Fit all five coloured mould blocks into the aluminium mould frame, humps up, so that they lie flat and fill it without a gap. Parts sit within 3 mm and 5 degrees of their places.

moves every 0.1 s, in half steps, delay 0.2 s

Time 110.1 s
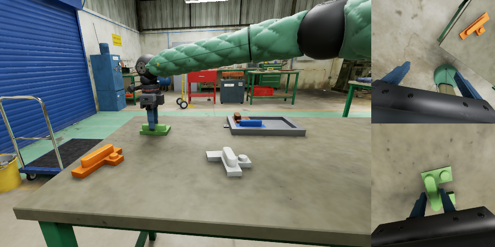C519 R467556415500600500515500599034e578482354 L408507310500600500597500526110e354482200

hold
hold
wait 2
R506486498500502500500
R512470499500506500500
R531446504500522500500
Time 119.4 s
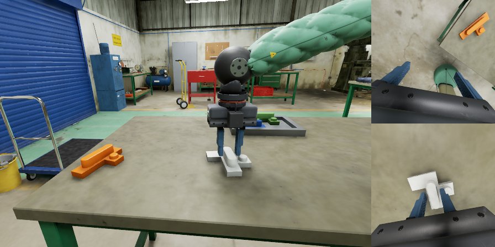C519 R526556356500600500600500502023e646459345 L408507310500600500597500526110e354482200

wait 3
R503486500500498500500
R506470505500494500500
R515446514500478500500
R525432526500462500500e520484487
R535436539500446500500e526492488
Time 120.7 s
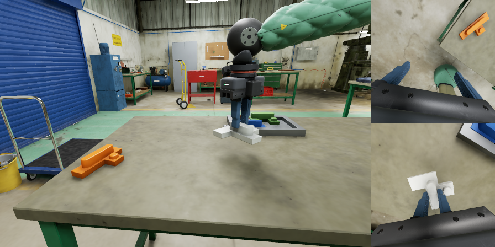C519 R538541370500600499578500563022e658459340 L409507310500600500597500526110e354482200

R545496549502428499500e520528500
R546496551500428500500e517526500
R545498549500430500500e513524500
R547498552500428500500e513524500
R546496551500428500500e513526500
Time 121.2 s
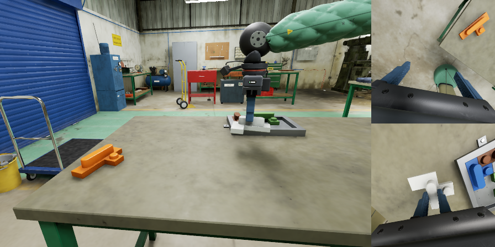C519 R549540384500600500523500597022e666464338 L408507310500600500597500526110e354482200

R546496551501428502500e513526500
R547496552501428502500e510522500
R546498551500428500500e502518503
R543496550500428500500
R544496552502428499500
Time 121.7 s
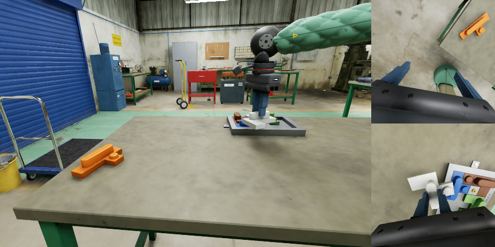C519 R561541398500600500458500591022e672469337 L409507310500600500597500526110e354482200

R547496552502428499500
R545498549500428500500e496516505
R545496549500428500500e496514505
R545496549501430502500e495514506
R539500541500440500500
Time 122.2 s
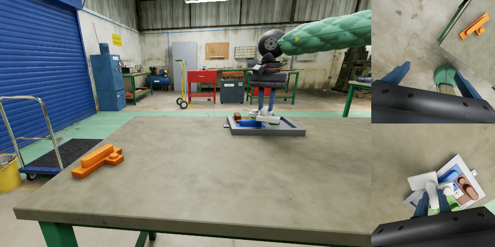C519 R573541412500600500411500546022e674473336 L409507310500600500597500526110e354482200

R531506532500452500500
R518506517500472500500
R509506508
R503502500
hold
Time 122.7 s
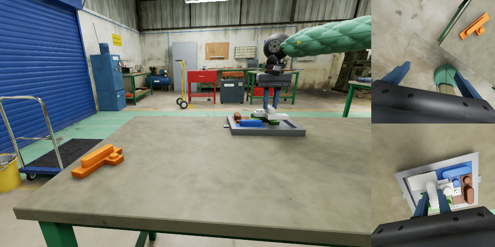C519 R579542419500600499401500511022e675476336 L409507310500600500597500526110e354482200

hold
hold
R502506499
R500514500
R502522499
R502524499
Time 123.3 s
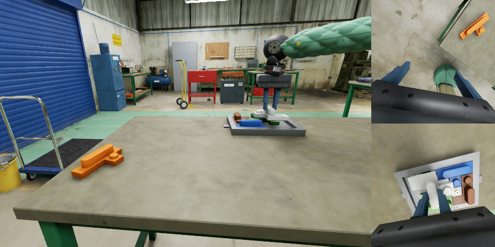C519 R579544419500600500401500512022e675477337 L409507310500600500597500526110e354482200

R502524499
R502516499
R502514499
R503514498
R503512498
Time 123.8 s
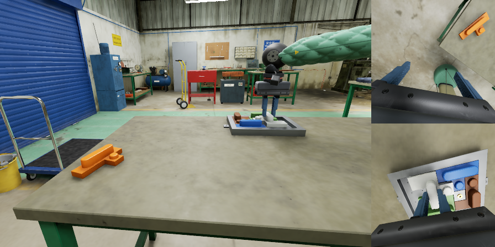C519 R579550419500600500401500512022e675480337 L409507310500600500597500526110e354482200

R502508499
R502504499
hold
hold
R502498499500500500510
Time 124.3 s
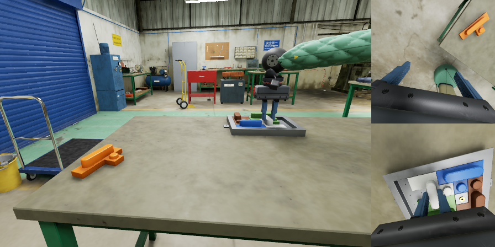C519 R579553419500600500401500512022e675481337 L408507310500600500597500526110e354482200

R502498499500500500505
hold
hold
R500492497
R500480497
R490468493500500500503e483486508
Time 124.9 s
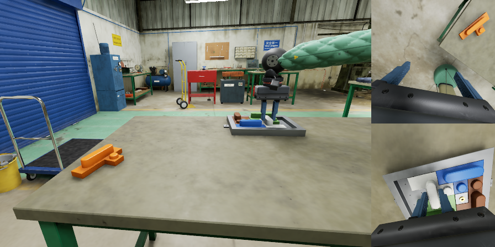C519 R579553419500600500401500512027e675481337 L408507310500600500597500526110e354482200

R471462484
R445470474500502500507
R421484465500506500500
R404494460500506500504e436492531
R402498456500504500500e433490531
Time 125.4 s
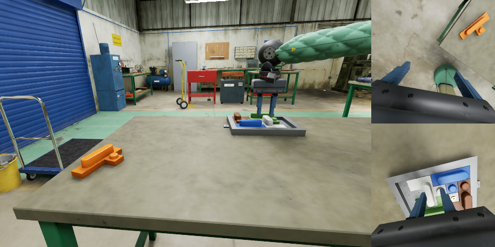C519 R570547415500600500401500513034e669477340 L409507310500600500597500526110e354482200

R401498455501504502505
R402496456501506502500
R402498456498506501500
R405498457498506501500e417498530
R406498458500506500500e419496526
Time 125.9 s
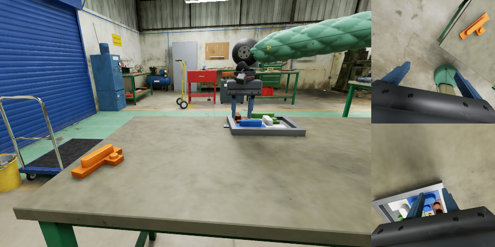C519 R543546405500600500402500518043e653474347 L408507310500600500597500526110e354482200

R403496458501504502500e414496525
R402498456501504502500
R405496457500506500500
R402496456500506500500
R402496456e406504515
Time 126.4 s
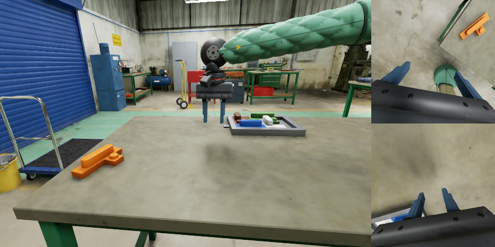C519 R517547394500600500403500523043e633472352 L408507310500600500597500526110e354482200

R405498457500504503500e404502512
R405496457500506503500
R405496457500506500500
R405498457500506500500
R400498458501506502500
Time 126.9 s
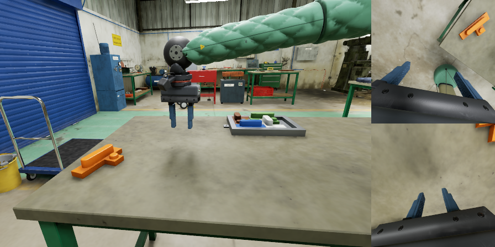C519 R490546383500600500404500527043e610471355 L408507310500600500597500526110e354482200

R402496456501504502500e392508496
R403496455500504500500e393504491
R405496457500506500500
R403498458501506502500
R403498458501506502500
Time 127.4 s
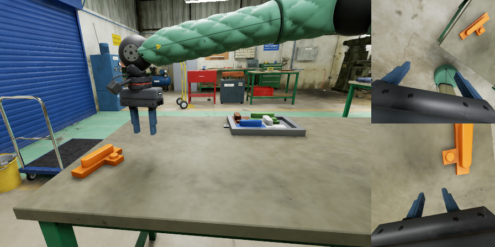C519 R463547372501600500405501532043e585471353 L408507310500600500597500526110e354482200

R415502461
R429506466501504502500
R453508478
R476508488 L504496499
R495506496
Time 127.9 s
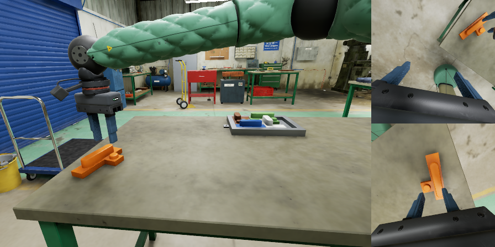C519 R440548362501600500407500537043e565473349 L408507310500600500597500526110e354482201

hold
hold
hold
R502504496
R502512496500500500497
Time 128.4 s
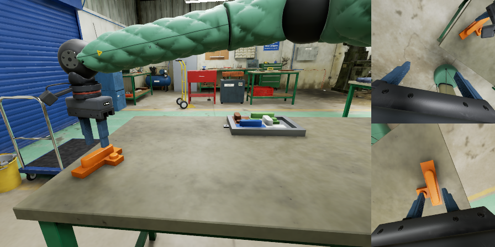C519 R438550362500600500407500537043e564474349 L409507310500600500597500526110e354482200

R503522498
R502524499
R502520499500500500493e483522498
R502510499e482514496
R503502498e485512496
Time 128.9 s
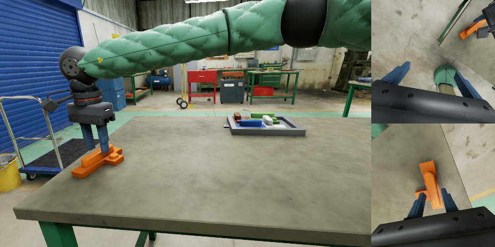C519 R438555361500600500407500537034e563477349 L408507310500600500597500526110e354482201

Re485510496
hold
R502496499500500500467
hold
hold
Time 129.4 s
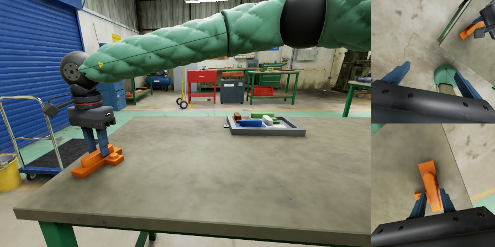C519 R438556361500600500407500537024e563476349 L408507310500600500597500526110e354482201

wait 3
R504486499498502501500
R511470502498504501500
R533446510500514500500
R554430519500526500500
R576434528501540502500
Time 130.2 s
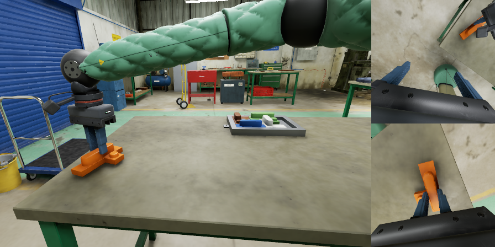C519 R440552362500600500408500539022e566474350 L408507310500600500597500526110e354482201

R593448533500548500500
R601472537500550500500
R600486540500550500500e573488510
R600496540499552498500e573490507
R598494536499552498500
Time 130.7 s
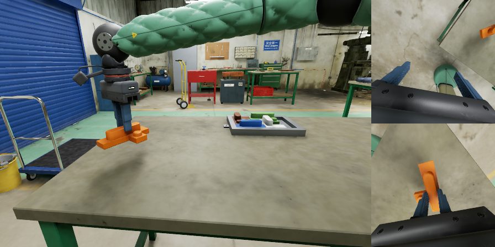C519 R461541370500600500430499571022e589465353 L409507310500600500597500526110e354482200

R598496534500550500500
R599496535500550500500
R599496535500548500500e569496498
R601496537500550500500
R598494536500550500500
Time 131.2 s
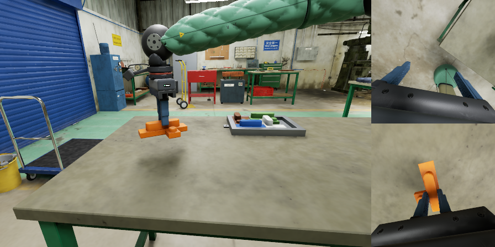C519 R487541380500600500470500595022e612461352 L409507310500600500597500526110e354482200

R602496538499552498500
R601494537499550498500e563498490
R598496536500550500500e562498489
R598494536502550499500e559502488
R599496535502550499500e562504486
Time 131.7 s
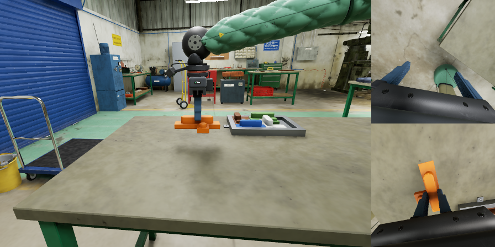C519 R513541390500600500516500599022e633459349 L409507310500600500597500526110e354482200

R601496537500550500500e559506485
R599496535500550500500e554504485
R601496537500552500500e552504483
R598496536500550500500
R598496536500550500500
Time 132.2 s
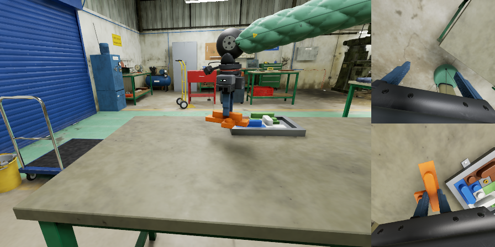C519 R539541400500600500559500581022e652458343 L409507310500600500597500526110e354482200

R598496536500550500500
R601496537500550500500e542508483
R598496536500550500500e538508484
R601494537502552499500e535506483
R601496537500552500500e535510483
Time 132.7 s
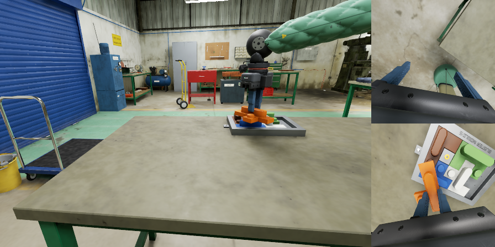C519 R565541410500600500589500546022e668460336 L409507310500600500597500526110e354482200

R599496535500550500500e531508484
R595498536500548500500
R584500532502542499500
R564506522500532500500
R538506511500518500500
